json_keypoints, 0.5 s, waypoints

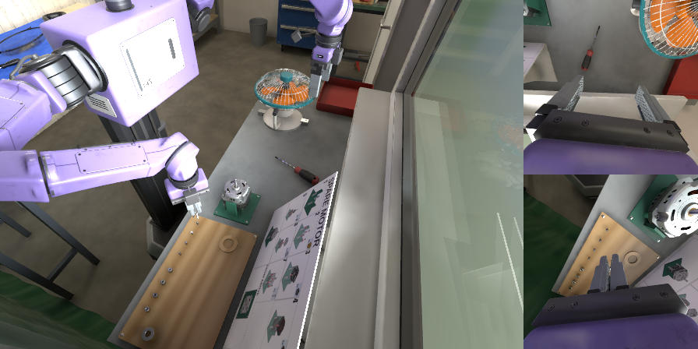R 375 -237 137, 0 -1 -100, 60 80 -1, 8. L 537 236 311, 0 0 -100, 0 100 0, 94. Base. Camera 721 -513 755, -29 58 -76, 89 46 1
{"right": {"points": [374.8, -235.7, 257.4, 366.4, -247.7, 137.5, 383.2, -225.3, 137.4]}, "left": {"points": [536.8, 235.9, 431.0, 537.0, 293.1, 311.1, 537.0, 179.1, 311.0]}, "base": [0.0, 0.0, 0.000]}

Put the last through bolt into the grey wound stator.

{"right": {"points": [376.2, -77.5, 283.7, 370.4, -85.5, 163.6, 382.4, -69.5, 163.7]}, "left": {"points": [536.8, 236.5, 430.9, 536.9, 293.5, 310.9, 537.0, 179.5, 311.0]}, "base": [0.1, 0.0, 0.000]}
